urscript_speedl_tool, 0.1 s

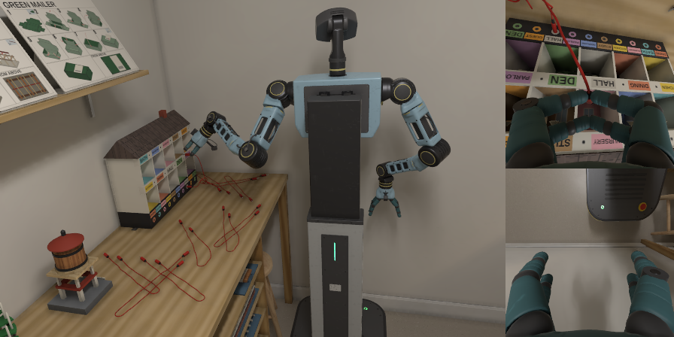R 555 953 1734, 0 100 0, -96 0 26, 112, tips 19 -66 131, 19 66 131, -19 66 131, -19 -66 131. L -360 597 1788, -72 69 8, -11 0 -99, 2, tips 19 8 109, 19 -10 109, -19 -6 107, -19 5 108. Base. Camera 1681, -3 36 93, 100 8 0

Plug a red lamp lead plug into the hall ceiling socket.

speedl(in_tool([0.000, 0.000, 0.000, 0.00, 0.00, 0.00]), a=5) # right
rq_move(0) # right
set_thumb([0.000, 0.000, 0.000]) # right
set_index([0.000, 0.000, 0.000]) # right
set_middle([0.000, 0.000, 0.000]) # right
set_ring([0.000, 0.000, 0.000]) # right
speedl(in_tool([-0.009, -0.017, 0.003, 0.18, 0.03, 0.22]), a=5) # left
rq_move(254) # left
set_thumb([0.000, -0.010, -0.010]) # left
set_index([0.000, 0.020, -0.010]) # left
set_middle([0.000, 0.019, -0.017]) # left
set_ring([0.000, -0.019, -0.017]) # left
set_base([0.000, 0.000, 0.00])
